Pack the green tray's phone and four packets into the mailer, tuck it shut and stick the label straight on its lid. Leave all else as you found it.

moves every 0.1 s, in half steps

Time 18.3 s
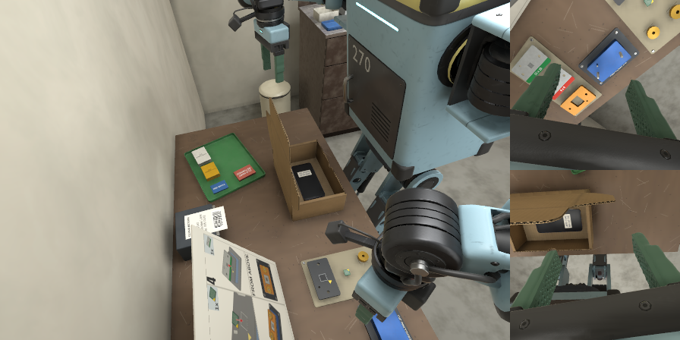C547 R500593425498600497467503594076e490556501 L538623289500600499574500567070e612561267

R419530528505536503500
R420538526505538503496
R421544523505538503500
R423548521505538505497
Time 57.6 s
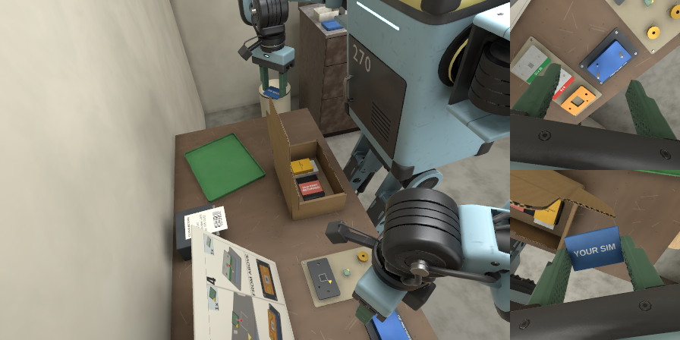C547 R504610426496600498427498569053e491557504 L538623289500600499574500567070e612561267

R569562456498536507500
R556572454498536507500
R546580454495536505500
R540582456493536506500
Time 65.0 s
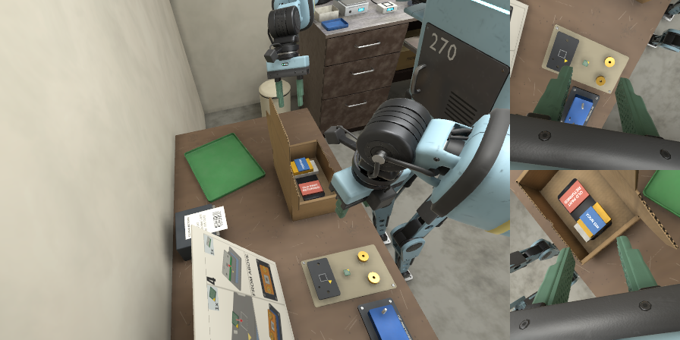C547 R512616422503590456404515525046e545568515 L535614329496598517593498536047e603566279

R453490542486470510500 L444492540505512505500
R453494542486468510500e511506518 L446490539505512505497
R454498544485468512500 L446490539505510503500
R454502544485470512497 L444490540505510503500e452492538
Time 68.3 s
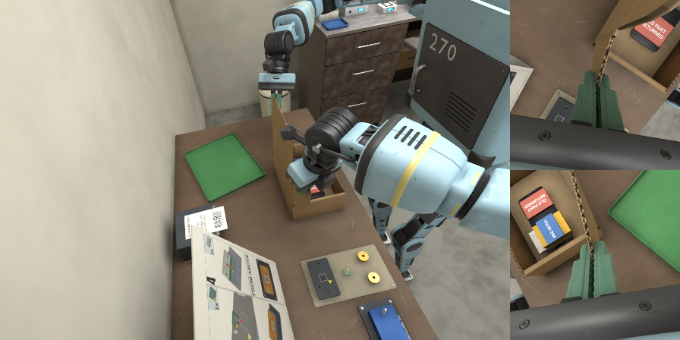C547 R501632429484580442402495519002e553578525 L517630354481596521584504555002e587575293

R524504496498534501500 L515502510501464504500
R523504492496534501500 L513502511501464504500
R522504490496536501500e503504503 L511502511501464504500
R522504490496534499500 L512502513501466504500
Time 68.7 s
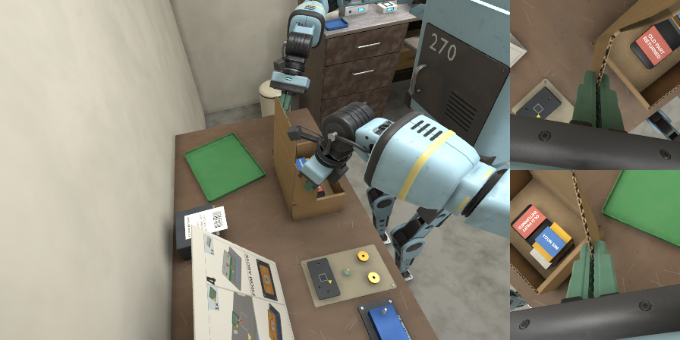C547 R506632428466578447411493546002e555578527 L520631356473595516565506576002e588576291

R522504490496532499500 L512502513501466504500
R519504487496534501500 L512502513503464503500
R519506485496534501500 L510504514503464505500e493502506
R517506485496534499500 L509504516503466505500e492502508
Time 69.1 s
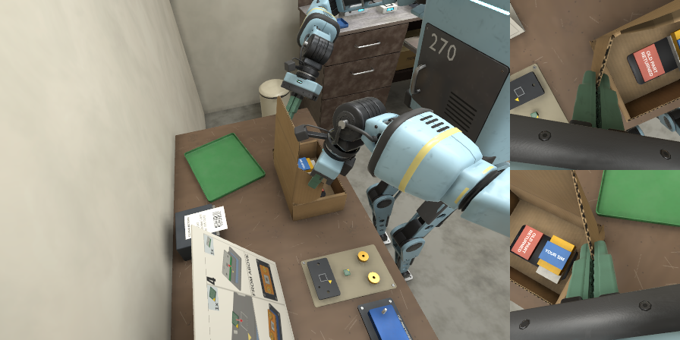C547 R510633426451575455427493568002e554584525 L522631359466594509542506591002e588577292

R517506485496534499500 L509504516503466505500
R514504484496534499500 L507504517503466505500
R514506484494534500500 L505504517503466505500
R512506482494534500500 L505504517503466505500
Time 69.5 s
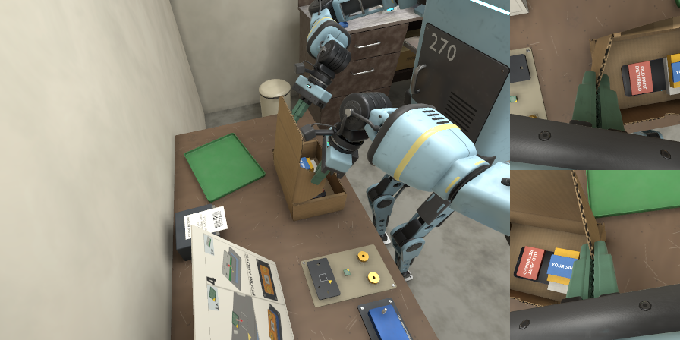C547 R513633423439572468448494586002e552591518 L524632362461592502516505599002e586580295

R512504482494534500500e485528452 L505504517503466505500
R509504481492534500500 L503504518505466505500
R509504481492532500500 L501504518505466505500
R507504479492532502500 L501504518503466505500
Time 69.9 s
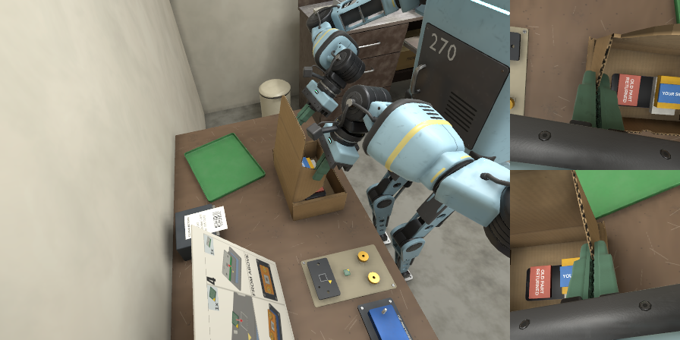C547 R516634419430569482474498596002e550598506 L525632365459591494488501599002e583583299

R507506481491530505500 L503506518504468507500
R513516488490520515500 L512514513501480518500
R519524495490508525500e514530492 L522522511495494528500
R525528501492500531500e518526504 L527528507492500531500e514526496
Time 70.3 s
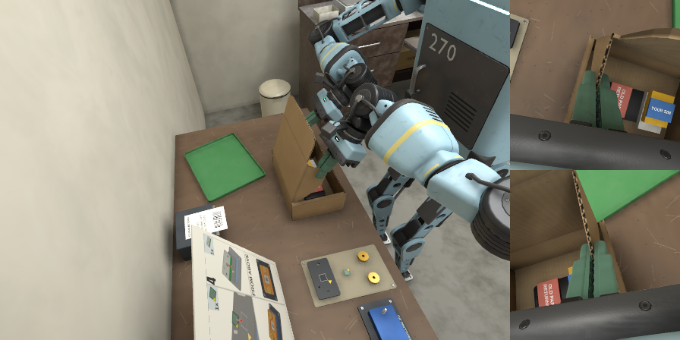C547 R518637417419558491490503599002e551606499 L527635367447584487472497596002e582588302

R524528504494496531500 L527530507492504531500e514526498
R520530505496492530500 L526532503490508532500
R518528504497490528500 L523532502489508528514
R513518501498492517500 L515522502492506517500
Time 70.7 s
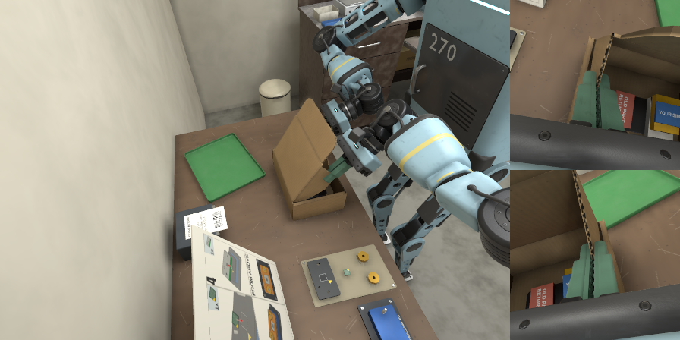C547 R523643419408536486486503599002e556611501 L533640368427567485476496597002e586594301

hold
L500502500
L504498499
L523480502497504497500
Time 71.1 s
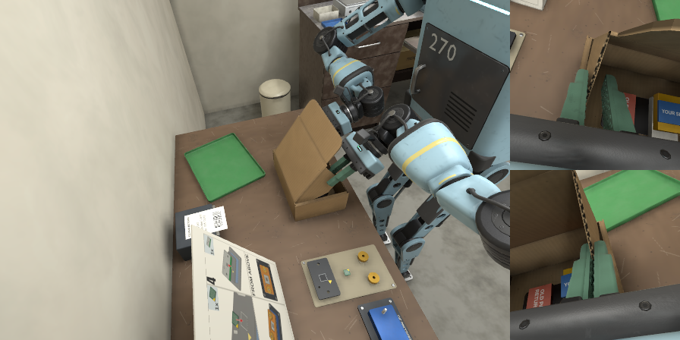C547 R523643418407534484484503599002e556612501 L534641368426565485477497597016e587595301

L541462506495512495500
L537458500490520492500e501466479
L525464493487526489500e501454473
L516468491486528485500e505452472
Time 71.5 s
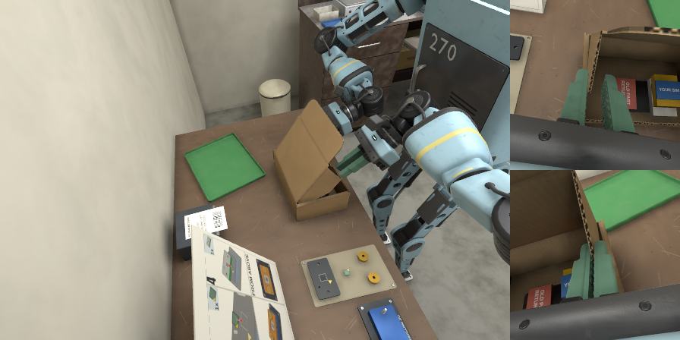C547 R523643418407534484483503599002e556612501 L541633368428568490492505600016e587589297

L514470492486530485500e509452473
L511466493486530485500
L507466496486530485500
L502460499486530485500
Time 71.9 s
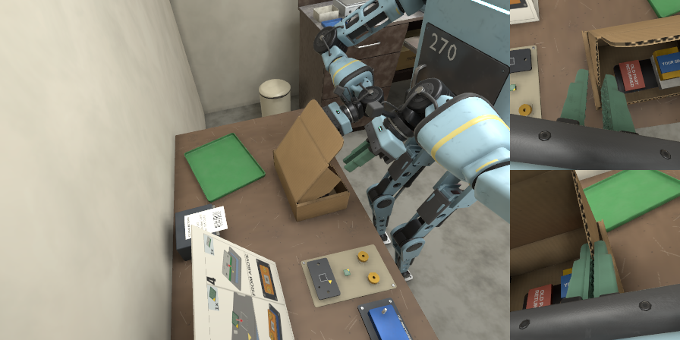C547 R523643418407534484483503599002e556611501 L544625367434575498516516597016e589578291

L498458501486530485500
L492454502486530485500
L490452503486528485500
L487452506486528485500
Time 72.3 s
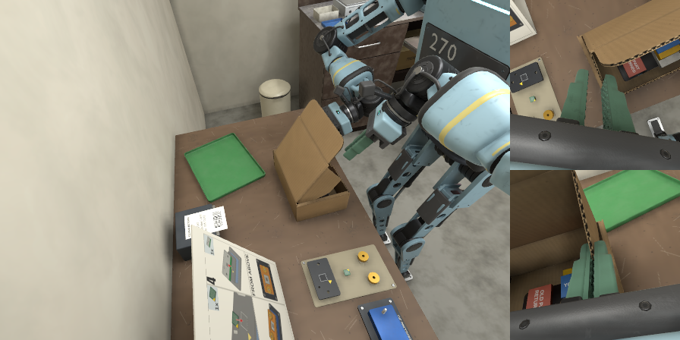C547 R523643418407534484483503599002e556611501 L543615367443582503539524589016e589567289

L486458508486530485505e491448506
L482464511486530485500
L479472514486530485506
L474482517486530485500
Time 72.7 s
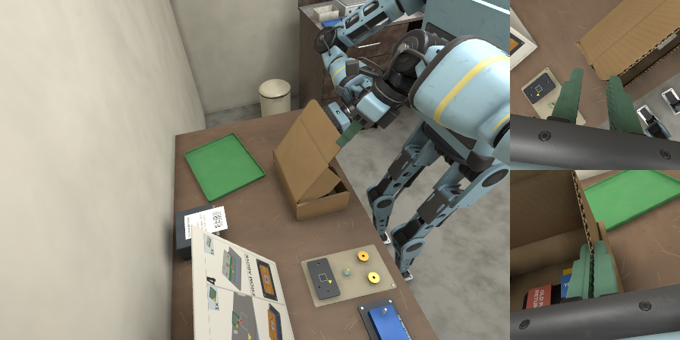C547 R523643418407534484484503599002e556611501 L539607369454589505561527574027e586558292

L468490521486530485508
L465494524486530485500
L465498524486530485507
L465502524486530485500
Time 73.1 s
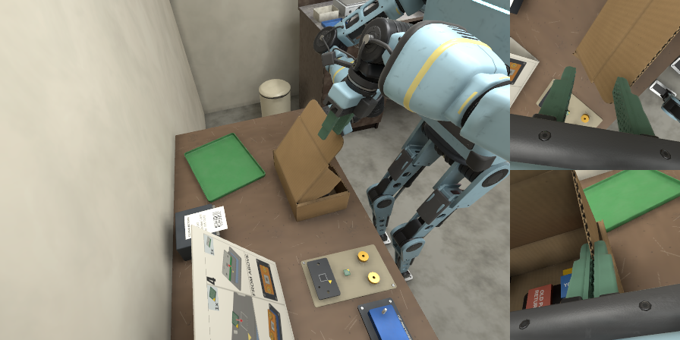C547 R523643418407534484483503599002e556611501 L532606374466594505580526555042e579554300

L465506524486530485500
L467514525486530487500
L470524527486530487500
L474534528486530485500
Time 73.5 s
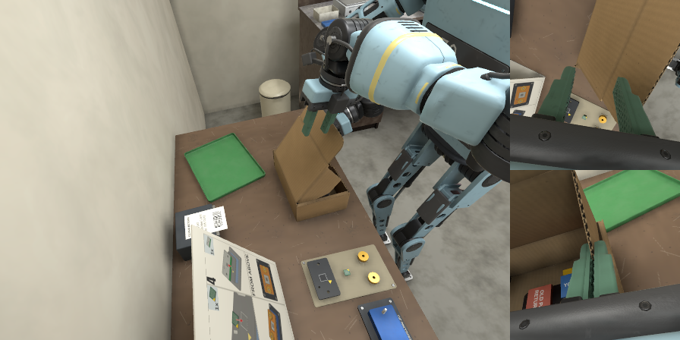C547 R523643418407534484483503599002e556611501 L525609380477597501592522532042e572554310

L478536525486528487503
L486524516492516494500
L495508505498504499500
hold
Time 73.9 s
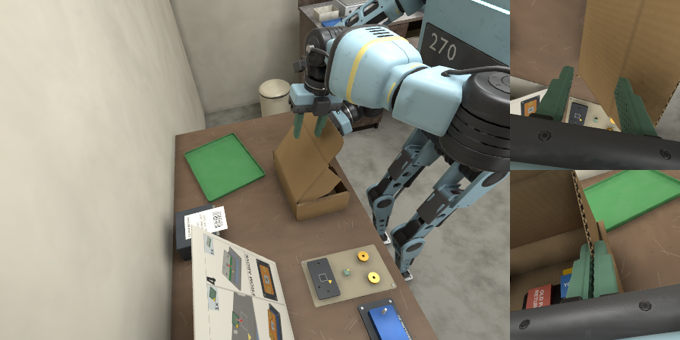C547 R523643418407534484483503599002e556611501 L521614384483599497597517518045e568556318

hold
hold
hold
L522506504500496500500
L546514510500490500506e502498493
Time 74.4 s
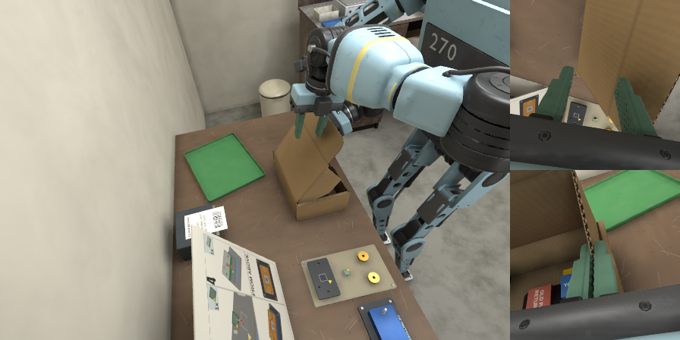C547 R523643418407534484483503599002e556611501 L523615384483598497597517519045e568557317

L549528512499492498500
R499502502 L540538510500496494506
L526554505502500491500
L513562501502502493507
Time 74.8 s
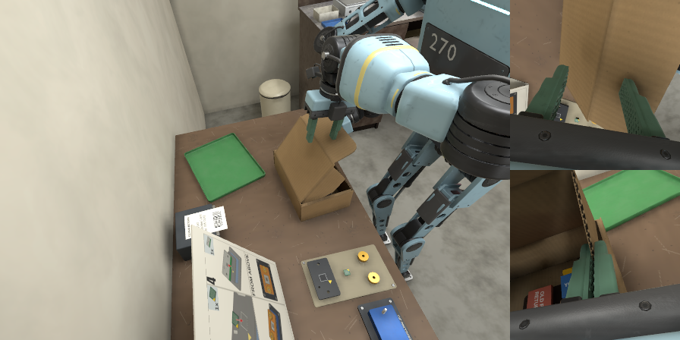C547 R524644418407534482482503598002e557612502 L531622386486599497596515523055e568560316

L495564497500500494500
L486558493500500494500
L488540495
L495516497500500500496
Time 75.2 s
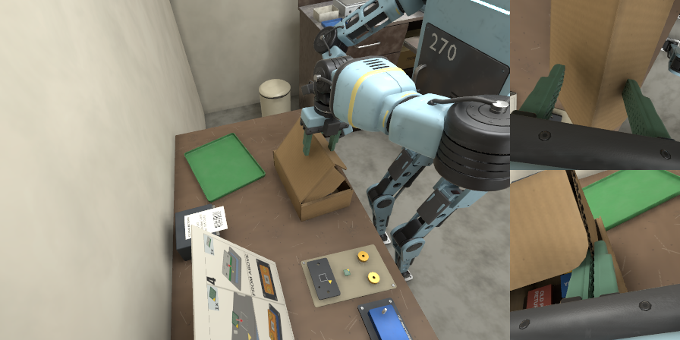C547 R524644418408534482482504598002e557612502 L530631386490599498597510523062e568565317

L503498497498500507500
L508480500495500514496
L513466503495500518500e502468493
R502498499499502502514 L513464503496500518500
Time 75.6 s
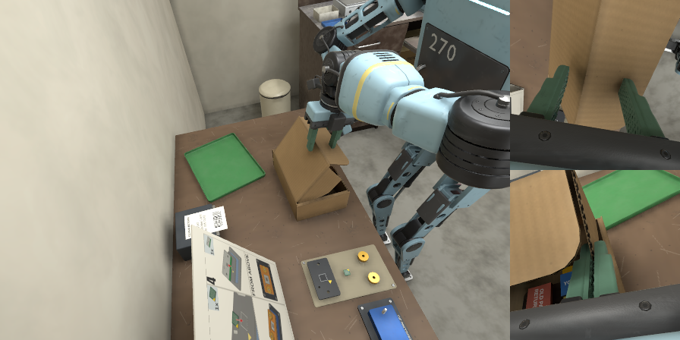C547 R523644419408535484484503599002e556611502 L532627386482598495595519523054e568562317

L509478502499500511500
R500502500501500502500
hold
R504500501
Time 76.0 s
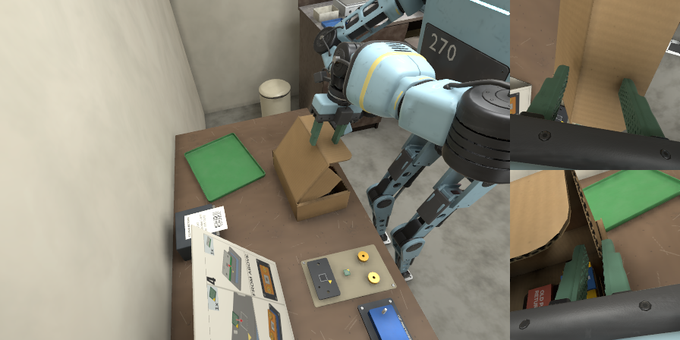C547 R523644419407534484484503599016e556612502 L533624386477597495595523523054e568560316

R527490509502496499500
R546480523503494497500e505490526
R525478555503494487500e504466561
R493480583503496474503e510438599
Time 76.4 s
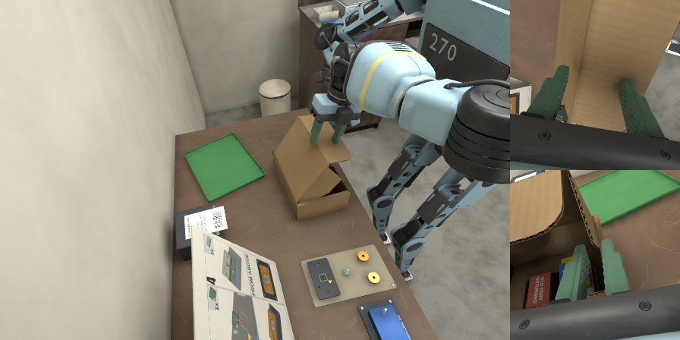C547 R529640425410538481480502598016e557608509 L533624386477597495594523523054e568560316

R475484585502496468500e516422605 L501502502498500501500
R467486569501494466509e516416591 L502502501499500502500
R460494542501494465500e505428559 L506510500499500504500
R452498515501496465511 L509512502499500504500
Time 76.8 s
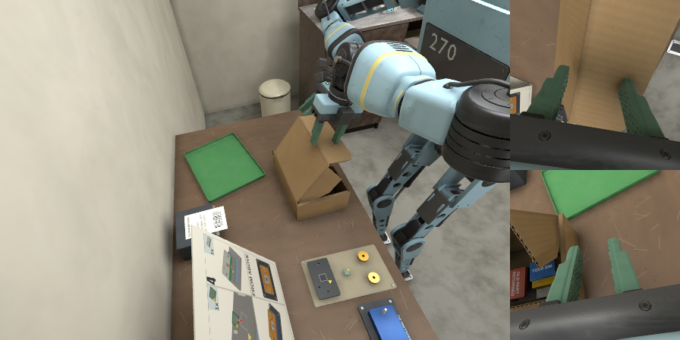C547 R522637440423560478477506597028e560592528 L534625387476597494594525523054e568560316

R445500496503496464500 L509512502499500504500
R441500483503494464512 L511512501498500507500
R442502476500494463500 L511516503498500507500
R443504474500496463511 L511516503498502507500
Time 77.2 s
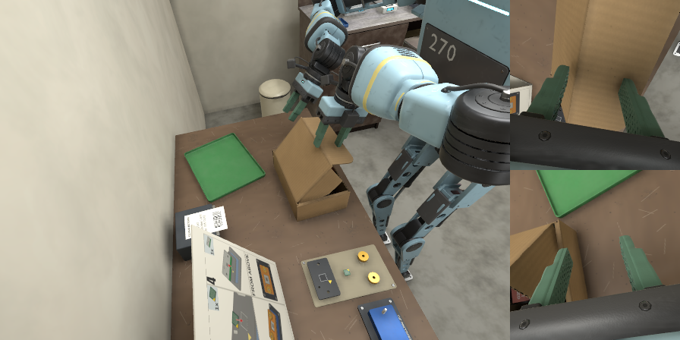C547 R510638437443579476476512596051e555584525 L536628387471596493593529523054e568561316

R443504472501496465500 L511514503498500509500
R446504469501494465511 L513514503498500507500
R450504462501494465500e460482436 L511514503500500506500
R454506452501496465511 L511514503500500506500
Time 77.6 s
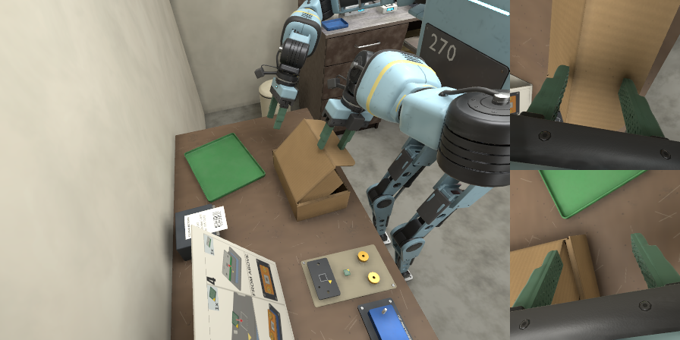C547 R498639430468591475477518596073e546580514 L539630388466594492591535522054e568563317

R460512436501496466500 L511514501498500507500
R471520423501496466506 L511516501498500507500
R484522411502496470500 L507512502
R497524404502496477506 L504508501499500504500
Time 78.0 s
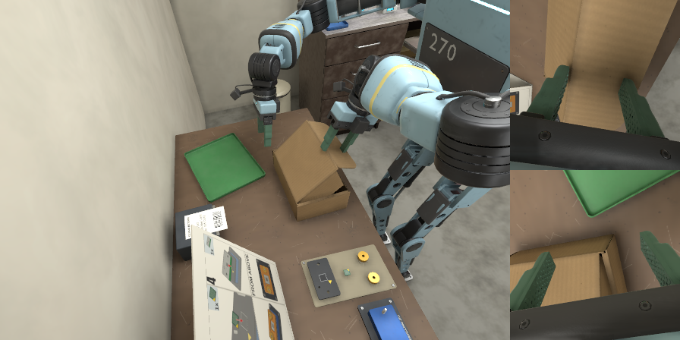C547 R491642413493597475478523595091e538581490 L541633388462592491589539522054e567565318

R504528401501498481500 L504508501
R507530405500498484503 L504508501499500502500
R510540414500498485500 L504506501499500502500
R512552428501500489500 L504506501
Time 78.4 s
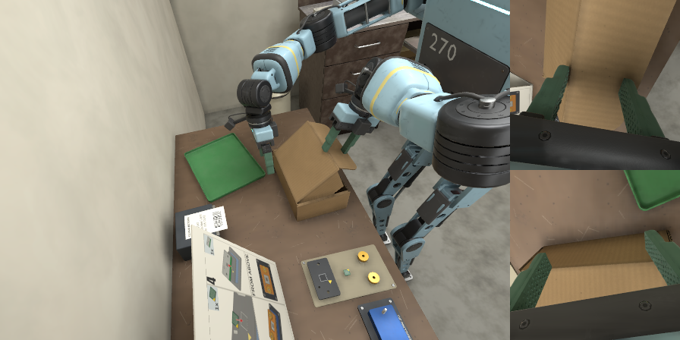C547 R493649392508597475480526594100e539585463 L542635388460591490588542521054e567566319

R514564451 L502504499
R515566473
R519546493e506518500
R524520504 L498502501
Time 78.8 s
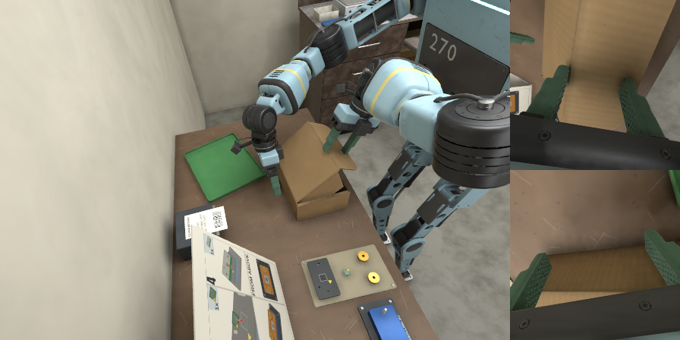C547 R497662384510596476480526595100e543590452 L542635388460591490588542521054e567566319

R516506506500500500500 L489514499
R507502502 L480526495501500502500
L473532493
L468530490499500504490
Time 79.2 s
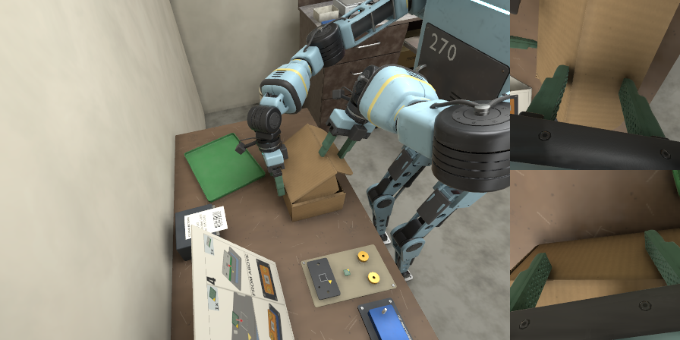C547 R500663385510596476480526595100e543591455 L539639388459591490588542521054e567568319

L467526492497500511500
L469522492496500516500
L478516494497500511500
hold
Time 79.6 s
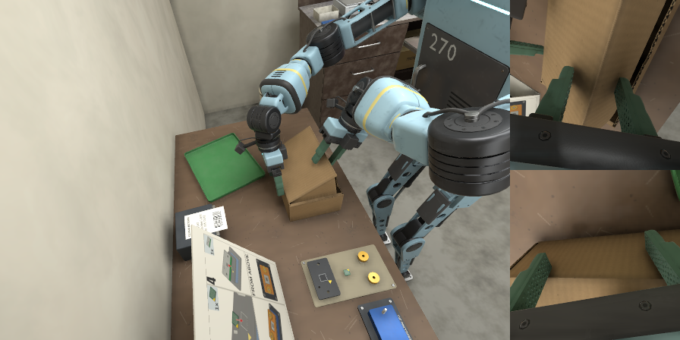C547 R499663385510596475480526594100e543591455 L533644386452587489585549520045e567571320

hold
hold
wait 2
L497508495497504513500e499500504
L496516493494506522505
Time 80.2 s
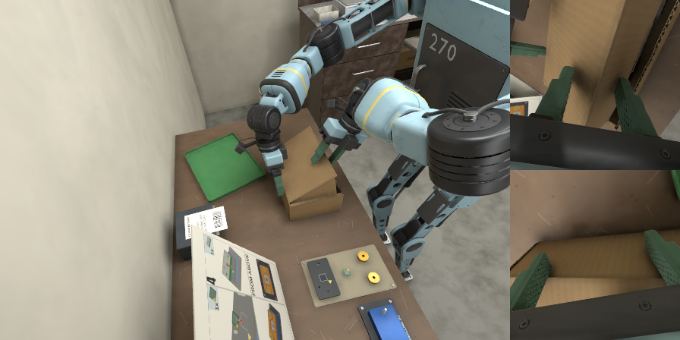C547 R499662385510596475480526594100e543591455 L533644386449585489583553518045e567571320

L503524497495504520500
L510528499497502513515
L515522500501500496500
L517518502503500479509
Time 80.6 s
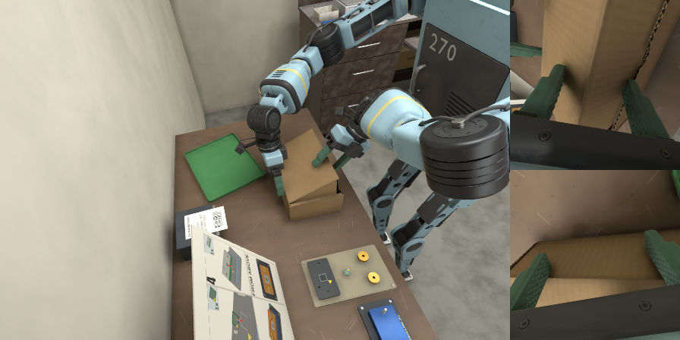C547 R499663385510596475480526595100e543591455 L535649386443581489580559516061e567575321

L519520503505500474500
L520528505506500478500
R500502500 L518542504
L513546503499500498500
